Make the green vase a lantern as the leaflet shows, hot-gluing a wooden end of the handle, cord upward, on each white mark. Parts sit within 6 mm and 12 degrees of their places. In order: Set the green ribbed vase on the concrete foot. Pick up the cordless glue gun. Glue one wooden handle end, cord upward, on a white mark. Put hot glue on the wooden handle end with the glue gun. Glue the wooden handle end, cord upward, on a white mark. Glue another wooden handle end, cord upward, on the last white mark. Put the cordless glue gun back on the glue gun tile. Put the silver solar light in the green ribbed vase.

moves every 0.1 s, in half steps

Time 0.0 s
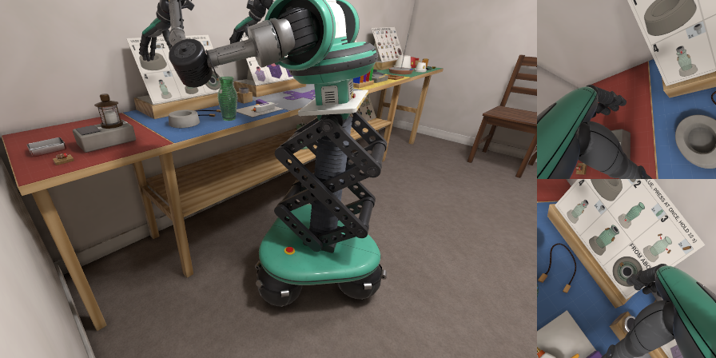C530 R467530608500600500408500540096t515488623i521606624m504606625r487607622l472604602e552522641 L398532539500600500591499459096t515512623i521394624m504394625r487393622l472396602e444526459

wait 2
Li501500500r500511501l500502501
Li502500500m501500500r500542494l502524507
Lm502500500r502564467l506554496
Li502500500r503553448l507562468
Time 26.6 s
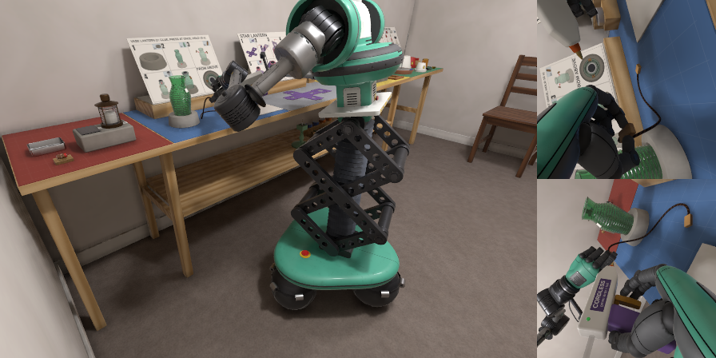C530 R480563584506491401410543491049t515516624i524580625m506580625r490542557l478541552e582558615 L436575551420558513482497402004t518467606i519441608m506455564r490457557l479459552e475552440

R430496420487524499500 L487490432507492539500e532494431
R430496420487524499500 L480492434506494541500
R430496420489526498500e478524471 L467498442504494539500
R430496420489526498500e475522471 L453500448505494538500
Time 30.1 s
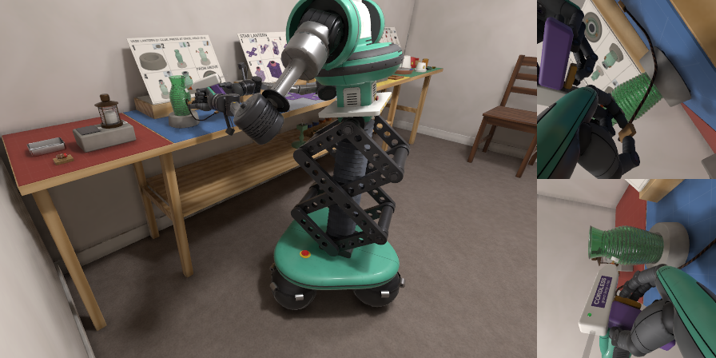C530 R442561551470471409413547514041t516520624i524576625m506576625r490543556l478542551e563570597 L419572528400506507493500400004t518467607i519441608m506456567r490459560l479460554e490553421

Rt499506499i500497500m500496499
Rt499505499m500496499
Rt500505500i500498500m500497500r500500501l501499501
Rt501505500r500499502l501499502
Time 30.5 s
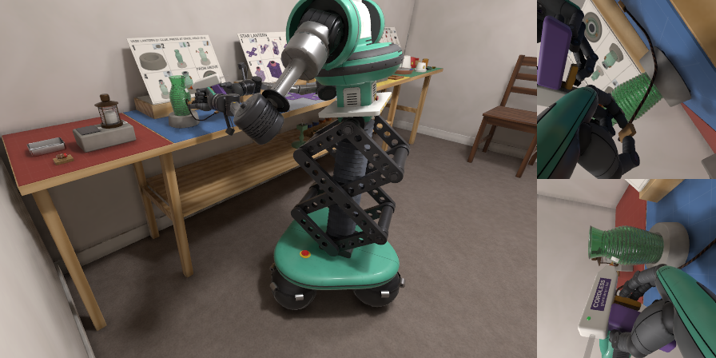C530 R442561551470471409413547514045t515517624i524577626m506578625r490543556l478542551e563570597 L419572528400506507493500400004t518467607i519441608m506456567r490459560l479460554e490553421

Rt501505500m500497500
Rm500497499r500499502l500499502
R506496500t501506499i500498499r500499502l500499502
R525490499t501506499r500499502
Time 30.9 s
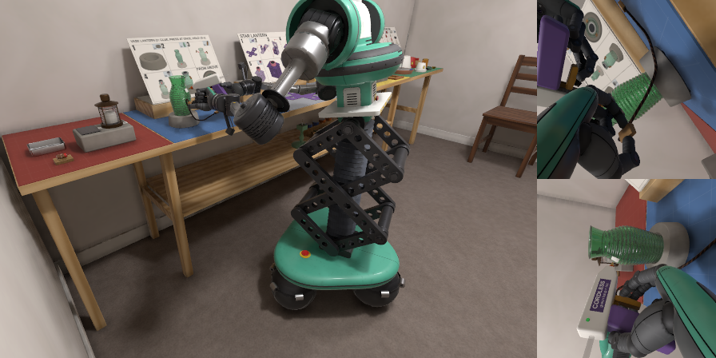C530 R442561551470471409413547514048t515515625i524578626m506579625r490541559l478540553e563570597 L419572528400506507493500400004t518467607i519441608m506456567r490459560l479460554e490553421

R548486504501498501500r500500502l501500502
R569486523504492501500
R578492546507486501500r500500501 L504496504500502500500
R576498566510480501500t501505500e552478541 L518488522501508501500
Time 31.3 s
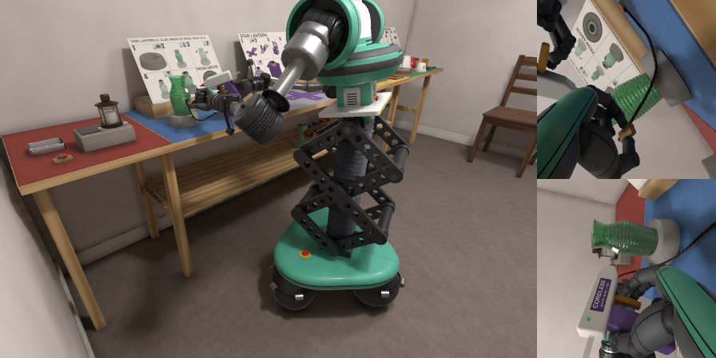C530 R455559555474474407412546512048t515515624i524579625m506579625r490541561l479540555e574569602 L419572528400506507492500400004t518467607i519441608m506456567r490459560l479460554e490553421

R570504577511476502500r500500501e539474540 L531476543501516501500
R568504583513474504500 L542466564502526504500
R568506583513474504500i499497500l500499501 L538460577500530506500
R568506583511474502500 L505458582500528506500
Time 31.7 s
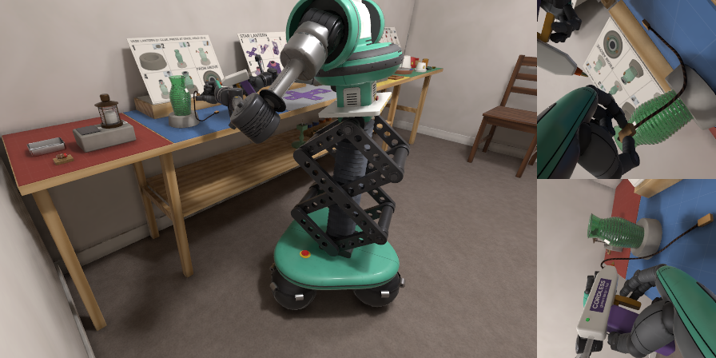C530 R470561571490483402410544501049t515515625i524579625m506579625r490541562l479540556e582563610 L426566541403504523477500403004t518467607i519441608m506456567r490459560l479460554e487554424

R568506583511474502500 L473460579500524503500t499498499m500500501r500500501l500500501
R568506583513474504500 L460470564501520501500i500503498
R568506580513474504500 L466478542501514501500t500497498m500500499r500500499l500500499
R568506580513474501500 L481488520i501504498m500500498r500499498
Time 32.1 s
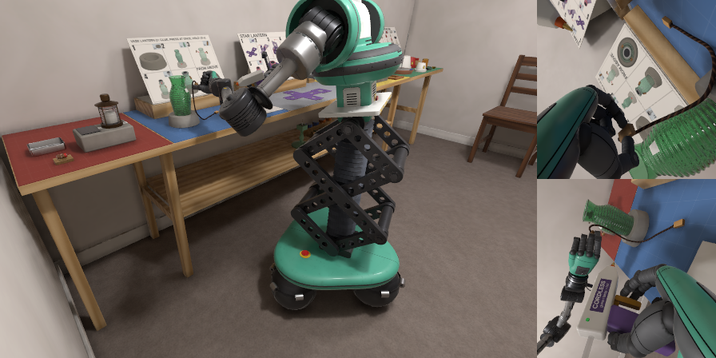C530 R484563587507492401411544490049t515515625i524579625m506579625r490541562l478539556e585557615 L420559555407501536464500407004t517467607i518441607m506456568r490459560l478460555e479552433

R569504579513474501500
R566504579511474502500 Lt500499499i500502499
R563504573511476502500 Lm500500501r500500501l501500501
R550502558509480503500 Lr500501501
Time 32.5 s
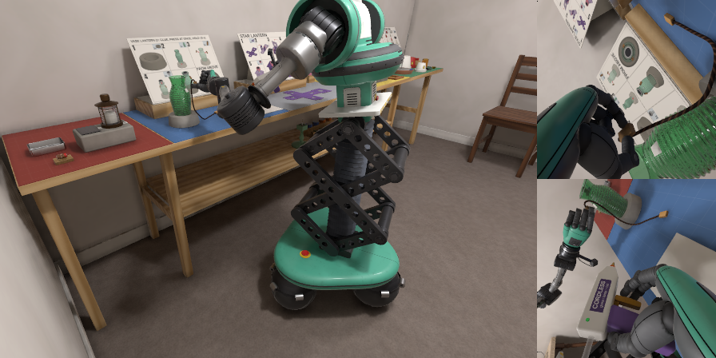C530 R498565603524501403413544479049t515515625i524579625m506579625r490541562l478539556e585552620 L420559556407501537463500407004t517467606i518441607m506456566r490458559l478460553e478552434

R537502543506486503500 Lm500500502
R518500522
R506498508501496501500
hold
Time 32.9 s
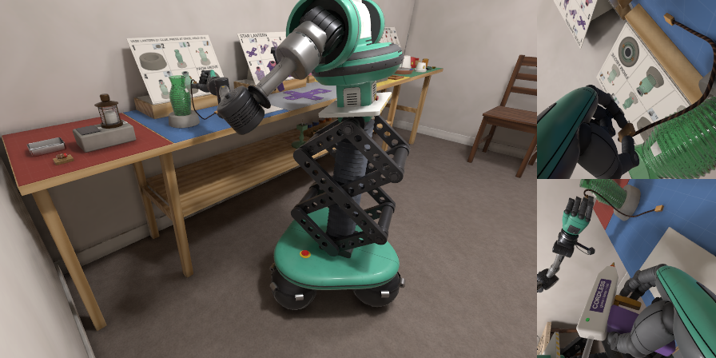C530 R503565609530504405414544475049t515515625i524579625m506579625r490541562l478539556e584550621 L420559556407501537463500407004t517467606i518440607m506456568r490459560l479460554e478552434

hold
L486512500500502500500
L472522498
L468520487500502503500
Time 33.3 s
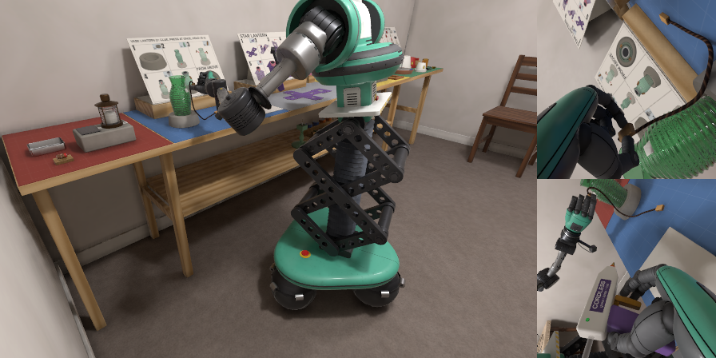C530 R503565609530504405414544474049t515515625i524579625m506579625r490541562l478539556e584550621 L417561556407501538462500407004t517467606i518440607m506456568r490459560l479460554e478553435

L475510474
L482506475
L484504485
L486500495
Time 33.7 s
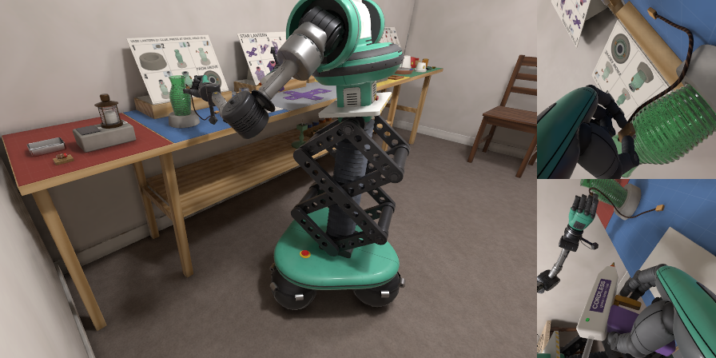C530 R503565609530504405414544474049t515515625i524579625m506579625r490541562l478539556e584550621 L412563551408500538462500408004t517467606i518440607m506456568r490459560l479460554e480554434

L490500502
L494498503
hold
hold
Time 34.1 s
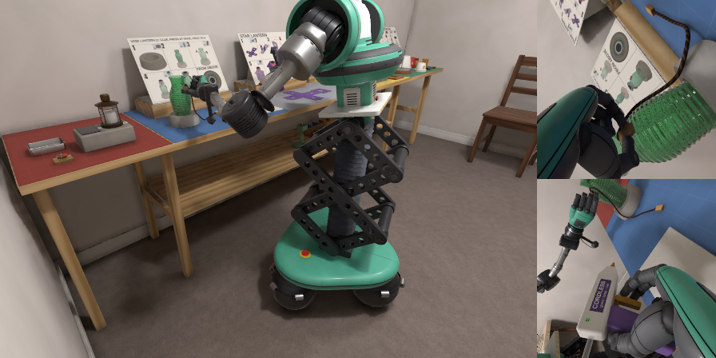C530 R503565609530504405414544474049t515515625i524579625m506579625r490541562l478539556e584550621 L411563552408500538462500408004t517467606i518440607m506456568r490459560l479460554e480554434

hold
L497500500
hold
L497500500
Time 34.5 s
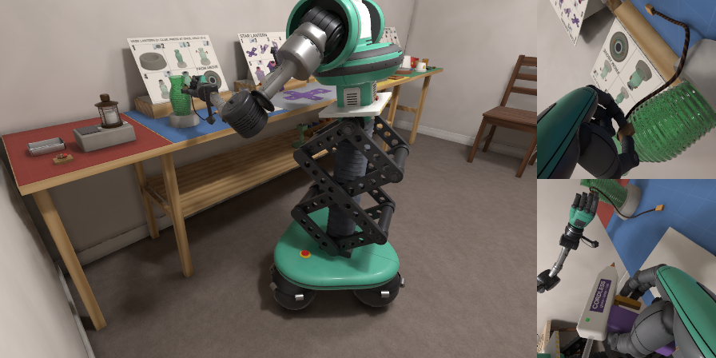C530 R503565609530504405414544474049t515515625i524579625m506579625r490541562l478539556e584550621 L410563552408500538462499408004t517467606i518440607m506456568r490459560l479460554e480555434

hold
Rt500506499i500497500m500497500
hold
hold
hold
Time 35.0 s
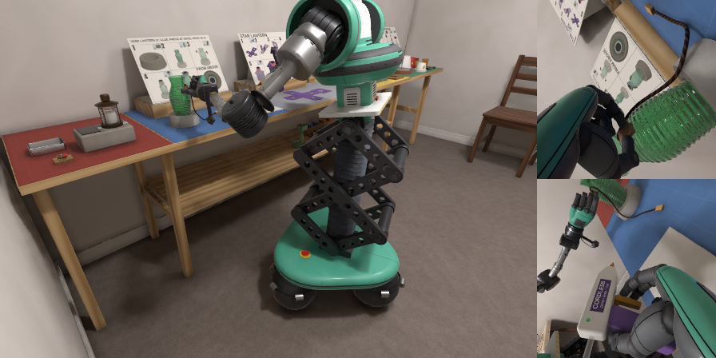C530 R503565609530504405414544474049t515515624i524579625m506579626r490541562l478539556e584550621 L410563552408500538462500408004t517467606i518440607m506456568r490459560l479460554e480554434

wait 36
Rt502505500
hold
hold
hold
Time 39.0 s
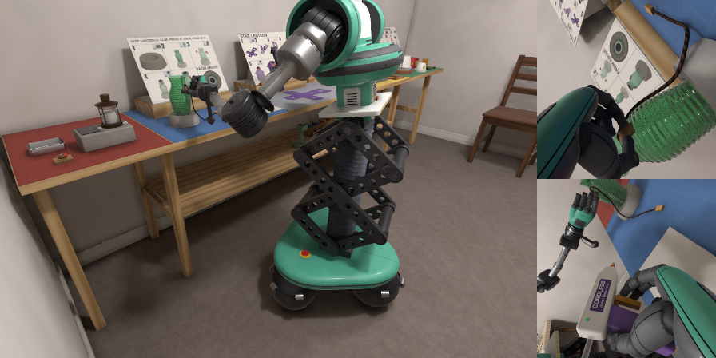C530 R503565609530504405414544474050t516514625i524579625m506579626r490541562l478539556e584550621 L410563552408500538462500408004t517467606i518440607m506456568r490459560l479460554e480554434

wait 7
Rt500506500
hold
hold
hold
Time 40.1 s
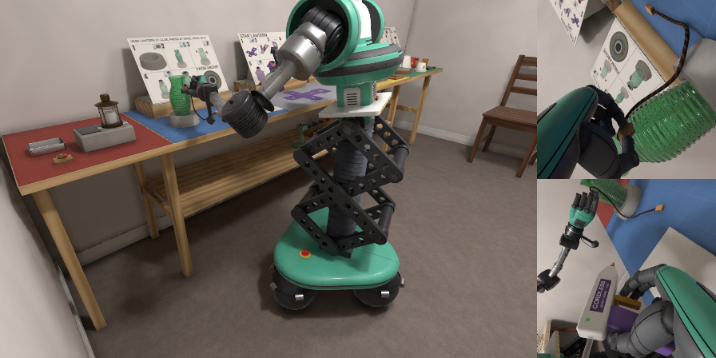C530 R503565609530504405414544474049t515515625i524579625m506579626r490541562l478539556e584550621 L410563552408500538462500408004t517467606i518440607m506456568r490459560l479460554e480554434

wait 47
Lt500499500r500500501
L501498499t500499500i500501500r500500501
Lt500501500i500499500r500500499
Lt500502500r500500499
Rt499506499 L507500498t500503500i500498499
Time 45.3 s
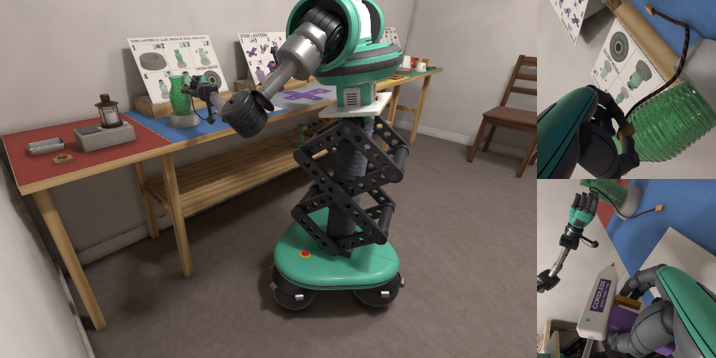C530 R503565609530504405414544474049t515515625i524579625m506579626r490541562l478539556e584550621 L411563552408500538462500408005t517468606i518439607m506456568r490459560l479460554e480554434

L514500494t500503501i500497500
L524498489501498499500t500506501i499494500m500500501r500500501l500500501
L531494488504496496500t499509500i498490501m500500503r500500502l500501502
L525488494510488490500m500500505l500502503e505498491
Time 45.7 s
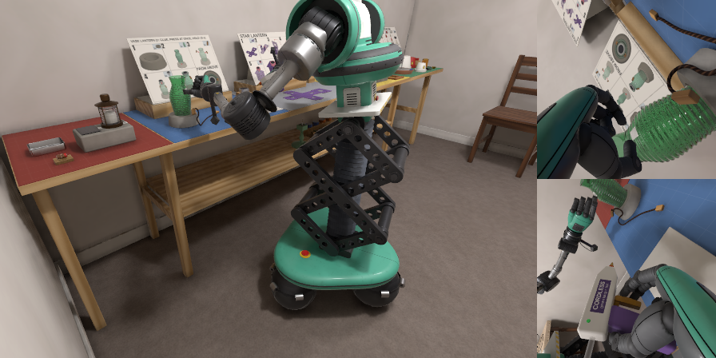C530 R503565609530504405414544474049t514515624i524579625m506579626r490541562l478539556e584550621 L415563550407501537463501407015t517474607i517433607m506456569r490459561l479460555e482555432

Rt502505500 L514480500514480483500i499494500r500500502e500502506
L507476501518476478500m500500503r500500502l500500502e500512514
Re503494506 L507478501519474477500r500500502l501500502e505520521
L507476501521474478500m500500501r500500502e505522527
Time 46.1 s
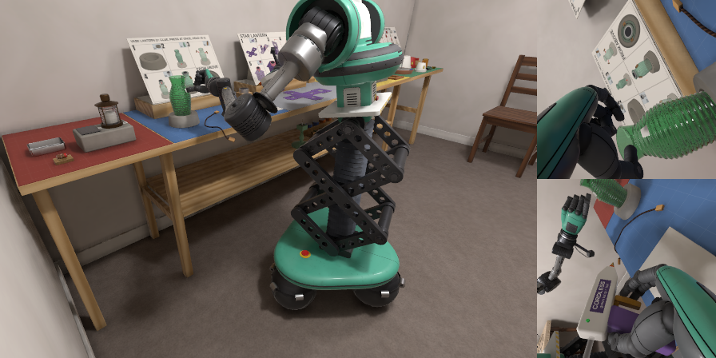C530 R503565609530504405414544474050t515514625i524579625m506579626r490541562l478539556e584550622 L417559549403511523479516403022t516479606i517427607m506456573r490459563l478461558e482557434

L506474503519474480500r500500502
L507476501518474478500l500499501
L506476503518472478500r500501501
L504474501521472478500r500501501
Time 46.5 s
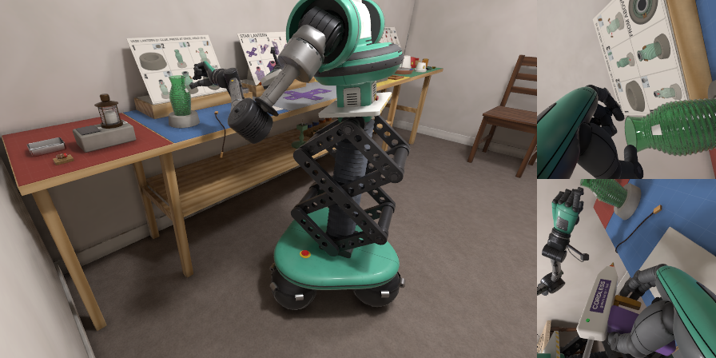C530 R503565609530504405414544474050t515514625i524579625m506579626r490541562l478539556e584549622 L418554549403525506501530405022t516479606i517427607m506456574r490459565l479461559e483561441

L504474501521474478500
L506474500518474478500
L504474501518474478500
L504474501519474480500
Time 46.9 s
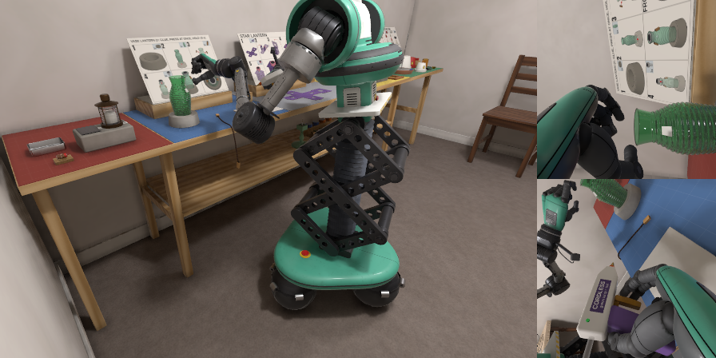C530 R503565609530504405414544474050t515514625i524579625m506579626r490541562l478539556e584549622 L419550549409540493525541412022t516479606i517427607m506456574r490460566l479461560e485566451

L504474501519474480500
L503474500519472477500
L503474500519472477500
L503474500519474480500
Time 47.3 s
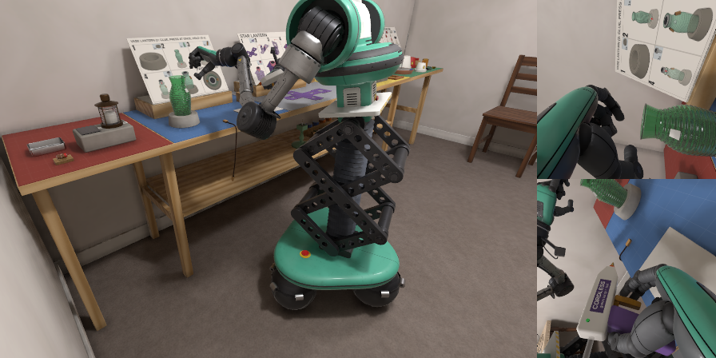C530 R503565609530504405414544474050t515514625i524579625m506579626r490541562l478539556e584549622 L420545548419556483548546425022t516479606i517427607m506456574r490460566l479461560e486568465

L503476500519474480500e496492557
L499478501518474478500e479478549
L493480502519474477500e466466539
L485488505519474477500e459458532
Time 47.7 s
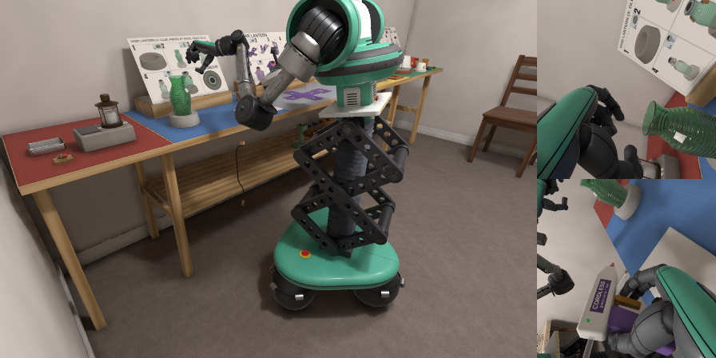C530 R503565609530504405414544474050t515514625i524579625m506579626r490541562l478539556e584549622 L420542548433571478567546442022t516479606i517427607m506456574r490460566l479461560e483564475

L480490506518474478500e460456531
L478492506518474478500e474464539
L476492508521474478500e490474546
L476494508521474478500
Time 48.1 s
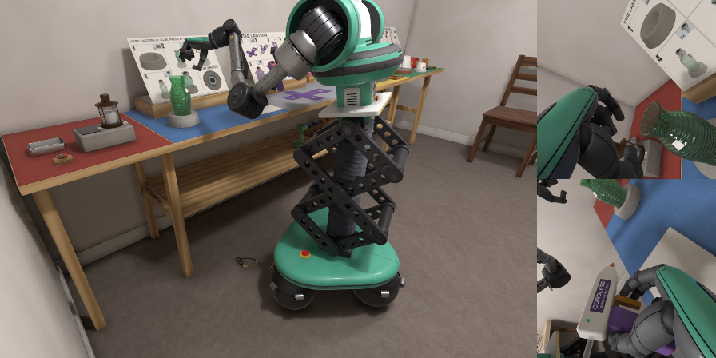C530 R503565609530504405414544474050t515514625i524579625m506579626r490541562l478539556e584549622 L416541550450583477584540463022t516479606i517427607m506456574r490460566l479461560e478557483

L476492505518474478500
L476494505518474478500
L478494506521474478500
L478494506521474478500
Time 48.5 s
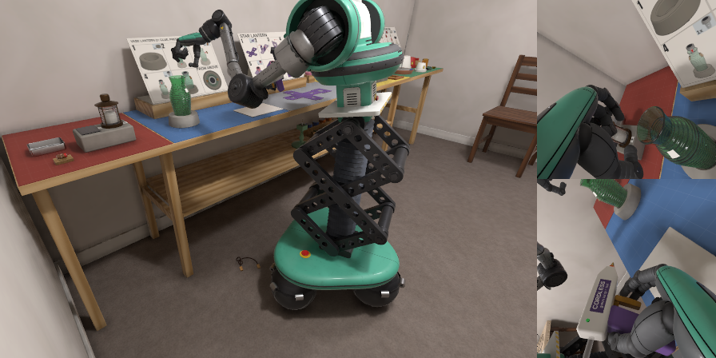C530 R503565609530504405414544474050t515514625i524579625m506579626r490541562l478539556e584549622 L412540552468593481594529485022t516479606i517427607m506456574r490460566l479461560e477551492

L476492505519474480500e487460529
L476494505518474478500e479454519
L476494502518474478500e476452513
L477494504519476480500e478454512
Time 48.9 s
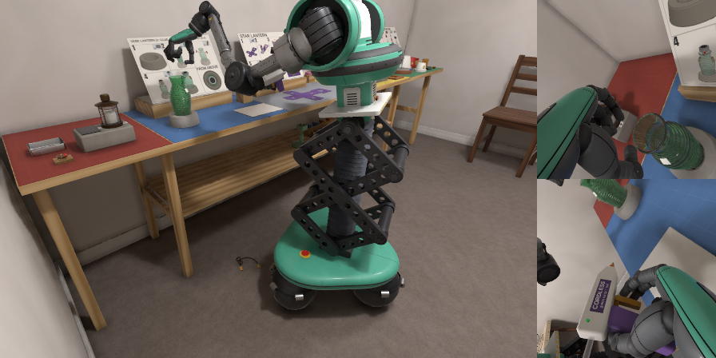C530 R503565609530504405414544474050t515514625i524579625m506579626r490541562l478539556e584549622 L408540553487599489599514506022t516479606i517427607m506456574r490460566l479461560e474542498

L477494504518476481500e480454509
L482496502515480484500e485462508
L487496502511486488500e490472505
L494498500507492493500e494486500
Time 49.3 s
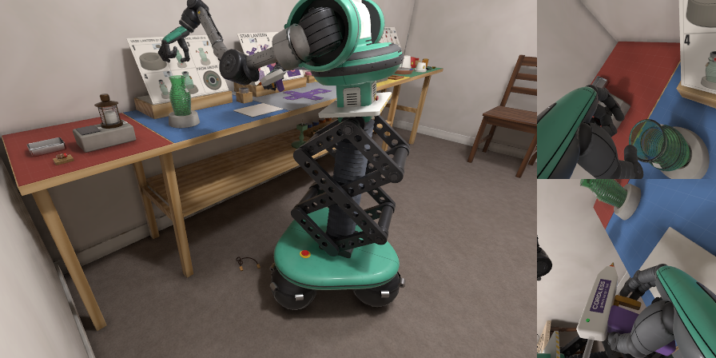C530 R503565609530504405414544474050t515514625i524579625m506579626r490541562l478539556e584549622 L404539554499600499598501521022t516479606i517427607m506456574r490460566l479461560e471534499

hold
L500500500
hold
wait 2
Lt501502504i500497506m500500505
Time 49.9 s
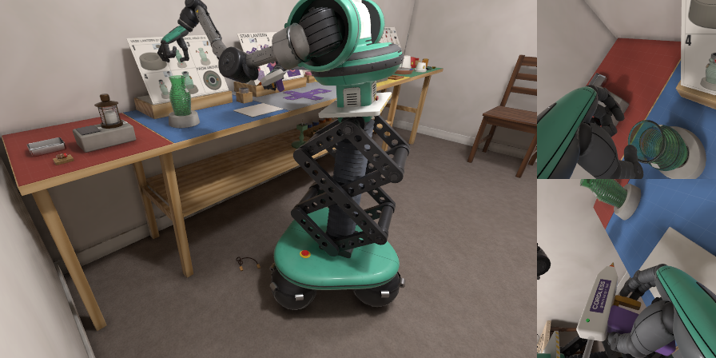C530 R503565609530504405414544474050t515514625i524579625m506579626r490541562l478539556e584549622 L404539554501600500597499522022t516479607i517427608m506456574r490460566l479461560e470533499

Lt501510513i501486515m499495523
Lt501522517i503475517m498472544
Lt501529512i504472509m498449544
Lt500524505i505485503m498446528
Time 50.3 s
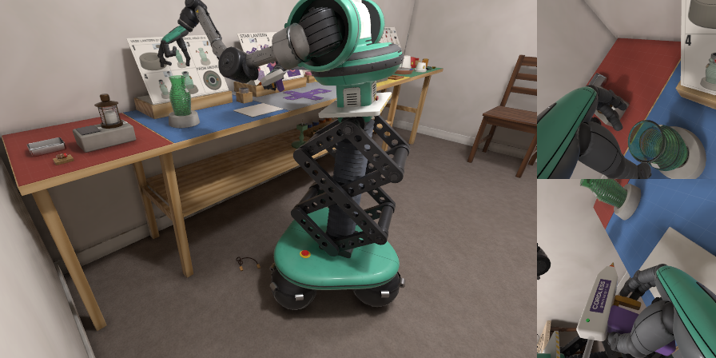C530 R503565609530504405414544474050t515514625i524579625m506579626r490541562l478539556e584549622 L404539554501600500597499522079t518504624i519399625m504422622r490460566l479461560e470533499

Lt498513500i505494500m503461508
Lt497504499i504498500m502482500
hold
Lt499501500m501498500
hold
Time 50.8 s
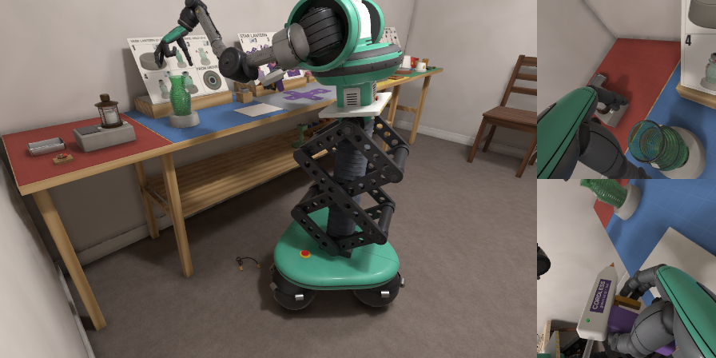C530 R503565609530504405414544474050t515514625i524579625m506579626r490541562l478539556e584549622 L404539554501600500597499522096t515512623i524395625m506394625r490460566l479461560e470533499

Li500499500
hold
L511500486501506501500
L527502465501516501500
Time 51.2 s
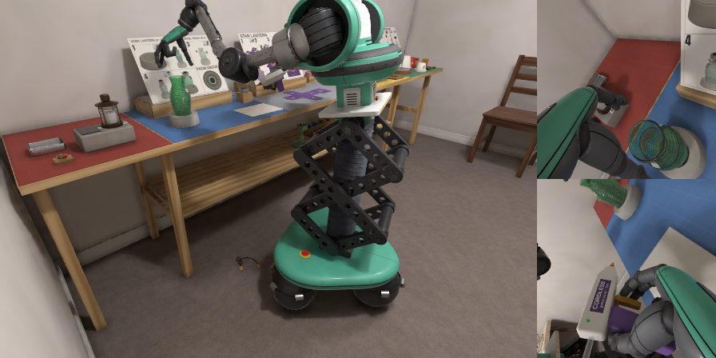C530 R503565609530504405414544474050t515514625i524579625m506579626r490541562l478539556e584549622 L405539554500600500598500521096t515512623i524395625m506394625r490460566l479461560e470535498

L542504441503526503500e496562428
L556504423502534504500e488560393
L564506415502538504500e492556380
L568508413503540503500e508554389
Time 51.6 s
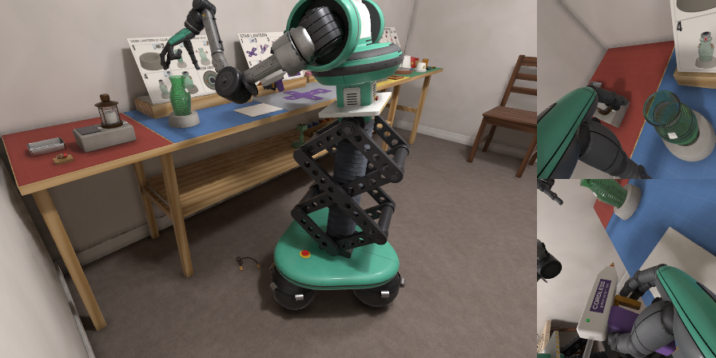C530 R503565609530504405414544474050t515514625i524579625m506579626r490541562l478539556e584549622 L415540539497600502600503499096t515512623i524396625m506394625r490460566l479461560e469547479

L568506413503540500500
L568506413501542501500
R501500499 L567508412501542501500
L565508410503540503500e541530393
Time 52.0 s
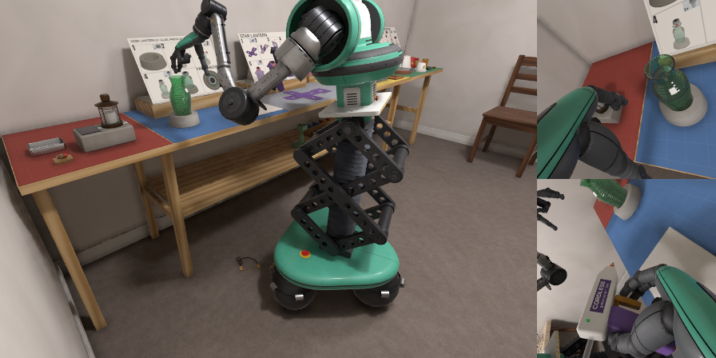C530 R503565609530504405414544474050t515514625i524579625m506579626r490541562l478539556e584549622 L428541522496600506595506470096t515512623i524396625m506394625r490460566l479461560e475558459

L565506410503540503500e540508367
L564506412501540501500e548488350
L563518419501542501500e571494369
L556534429503542503500
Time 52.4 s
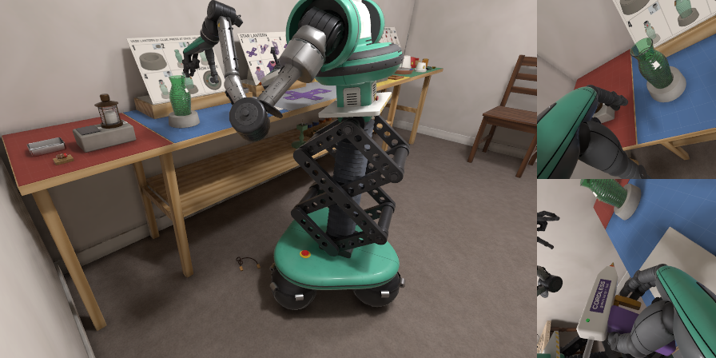C530 R503565609530504405414544474050t515514625i524579625m506579626r490541562l478539556e584549622 L441544504495599509583509445096t515512623i524396625m506394625r490460566l479461560e486558431

L542560444503540503500
L527586457503540503500
L517604467501538501500
L513612471501538501500
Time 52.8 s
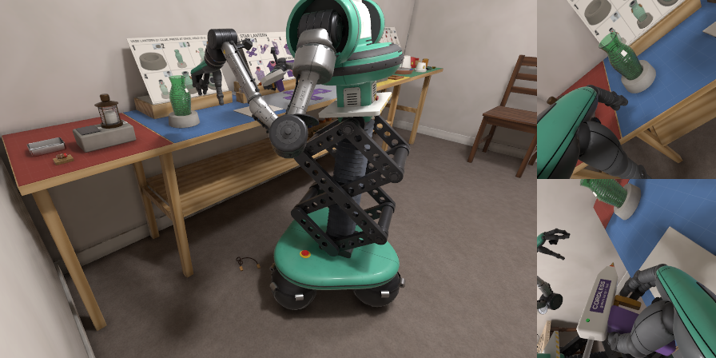C530 R503565609530504405414544474050t515514625i524579625m506579626r490541562l478539556e584549622 L448560495496599513563513424096t515512623i524396625m506394625r490460566l479461560e511566422

L511612474503536503500
L511614474503536503500e576508498
L512614476502538504500e558504500
L512614476503538506500
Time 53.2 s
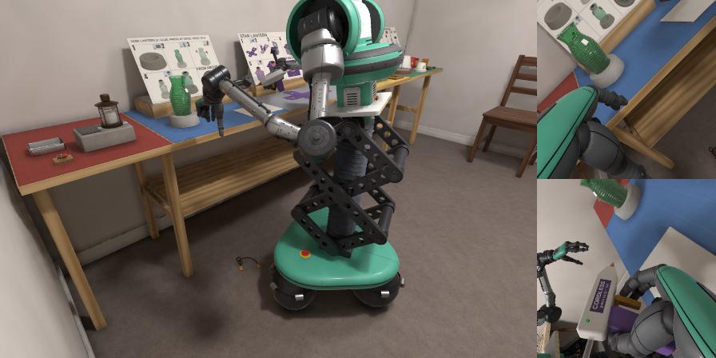C530 R503565609530504405414544474050t515514625i524579625m506579626r490541562l478539556e584549622 L450583490497599516541515410096t515512623i524396625m506394625r490460566l479461560e527568421

L512614476503538506500
L512612476503536503500
L511610477503536503500
L509608476502536504500
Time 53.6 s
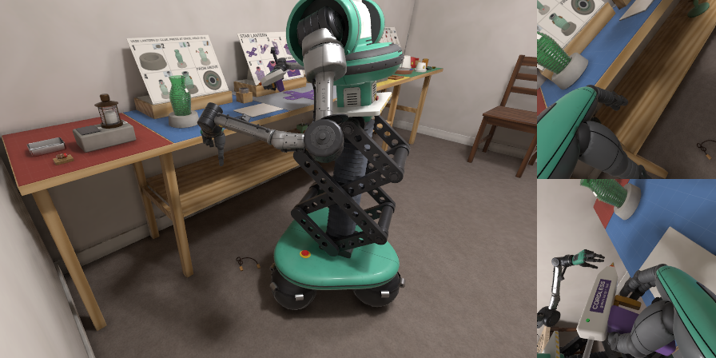C530 R503565609530504405414544474050t515514625i524579625m506579626r490541562l478539556e584549622 L453607485500598519516519403096t515512623i524396625m506394625r490460566l479461560e530568420

L508594480502532504500
L507572484502526504500
L505544491500516503500
L504518496
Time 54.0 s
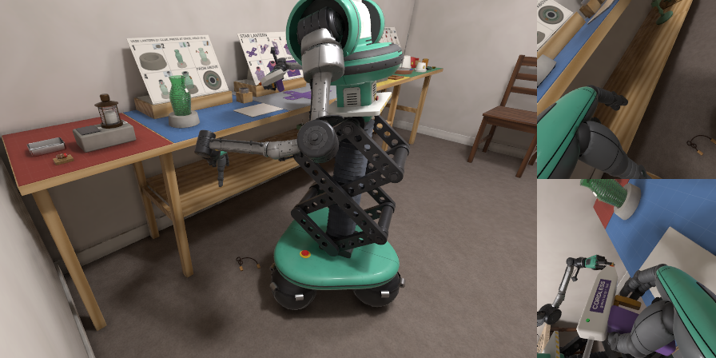C530 R503565609530504405414544474050t515514625i524579625m506579626r490541562l478539556e584549622 L454623482501598520497520402096t515512623i524396625m506394625r490460566l479461560e527568421

L501502499
hold
hold
B499500502
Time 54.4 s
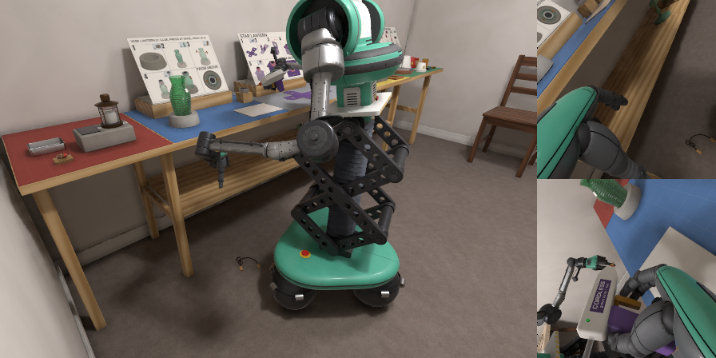C530 R503565609530504405414544474050t515514625i524579625m506579626r490541562l478539556e584549622 L455623481501598520496520402096t515512623i524396625m506394625r490460566l479461560e527568421

B497500508
B495500517
B492501527
B489501535
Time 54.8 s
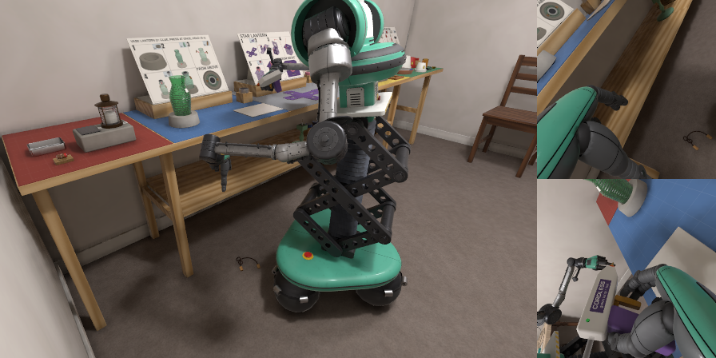C530 R500565603536504407416544469050t515514625i524579625m506579626r490541562l478539556e581549622 L458623474500598519502519402096t515512623i524396625m506394625r490460566l479461560e532568418

B486501543
B484500551
B482500558
B480500565
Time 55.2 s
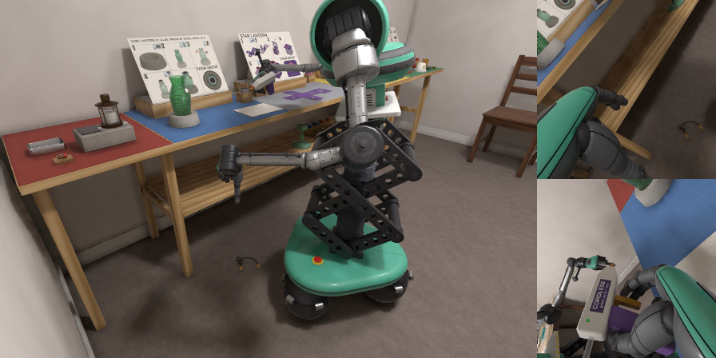C530 R492565589550504413421544457050t515514625i524579625m506579626r490541562l478539556e570549619 L470623454497598519517520403096t515512623i524396625m506394625r490460566l479461560e551568411

B478501571
B477500576
B475500579
B474500582
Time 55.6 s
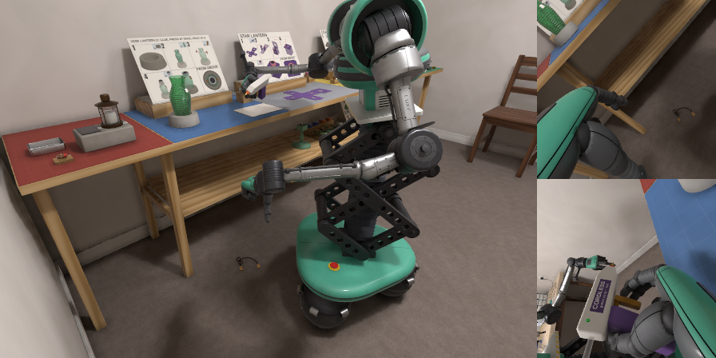C530 R484565565567504426433544441050t515514625i524579625m506579626r490541562l478539556e554549613 L493623430493598518538520410096t515512623i524396625m506394625r490460566l479461560e580568405

B474500585
B474500587
B473500587
B473500585
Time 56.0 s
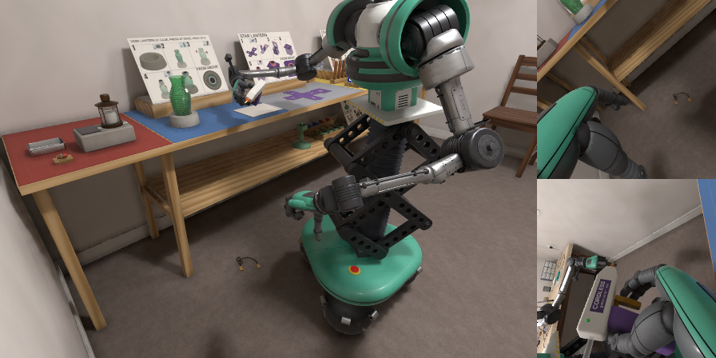C530 R482565538584504445449544426050t515514625i524579625m506579626r490541562l478539556e538549601 L524623409488598516559520422096t515512623i524396625m506394625r490460566l479461560e614568406

B474500584
B475500582
B475500578
B477500573
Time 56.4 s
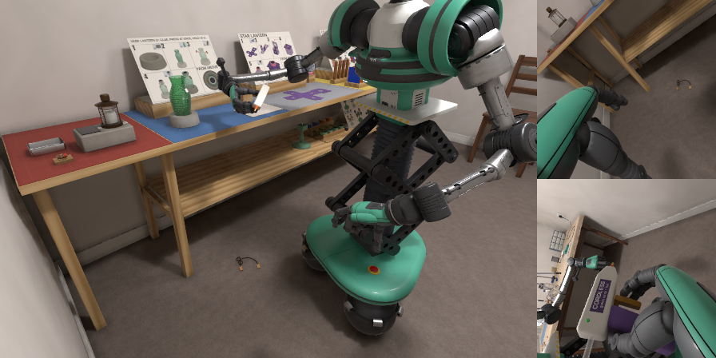C530 R486565513594504466468544416049t515514625i524579625m506579626r490541562l478539556e526549587 L557623397485598513575520437096t515512623i524396625m506394625r490460566l479461560e645568415

B479501568
B481501562
B483501555
B485500548
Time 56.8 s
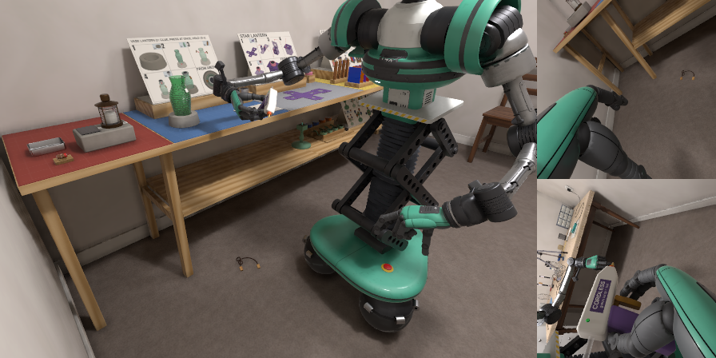C530 R493565495598504483483544412049t515514625i524579625m506579626r490541562l478539556e519549574 L583623393483598510585520451096t515512623i524396625m506394625r490460566l479461560e668568427

B487500540
B490500531
B493501523
B496501514
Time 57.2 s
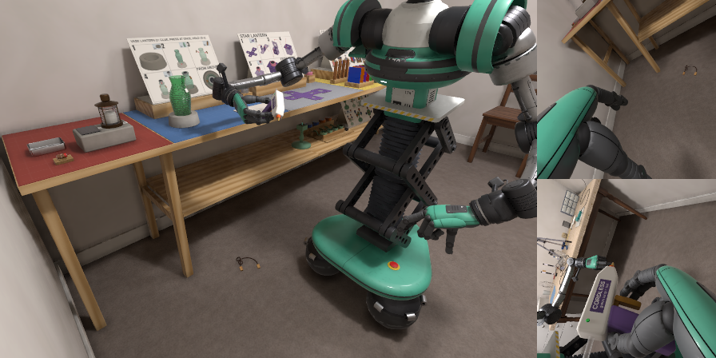C530 R497565487600504491490544411049t515514625i524579625m506579626r490541562l478539556e516549567 L595623393482598508589520459096t515512623i524396625m506394625r490460566l479461560e678568435

hold
hold
hold
hold
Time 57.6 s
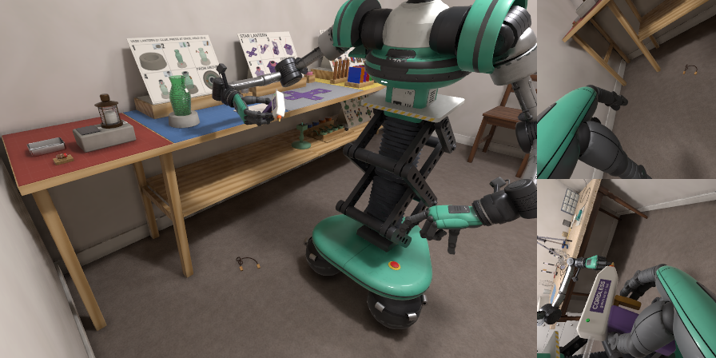C530 R497565487600504491491544411049t515514625i524579625m506579626r490541562l478539556e516549566 L596623392482598508589520459096t515512623i524396625m506394625r490460566l479461560e679568436

hold
hold
Rt502510499i500495500m500495499l500501499
Rt502511499r500500498l500501498
